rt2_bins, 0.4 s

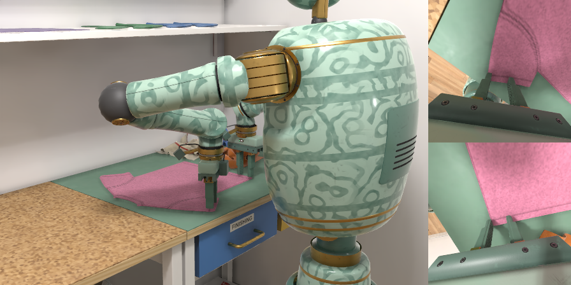R 399 -149 824, 0 -1 -100, 100 1 0, 30. L 310 121 824, -1 0 -100, 49 -87 0, 35. Base. Camera -542 1113 1312, 63 -74 -24, -76 -65 0

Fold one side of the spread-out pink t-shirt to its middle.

0 129 127 125 128 128 128 186 129 128 125 128 128 129 174 128 128 128
